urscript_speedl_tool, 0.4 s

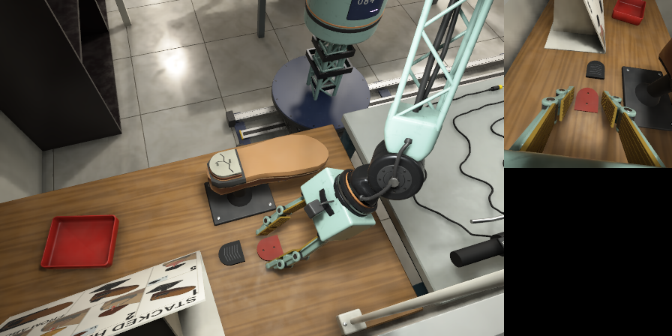R 52 764 215, -57 80 -17, -28 0 96, 67. Camera 1555, 1 88 48, 100 -1 0

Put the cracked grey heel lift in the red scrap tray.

speedl(in_tool([0.098, 0.001, -0.132, 0.00, 0.00, 0.00]), a=5)
rq_move(148)
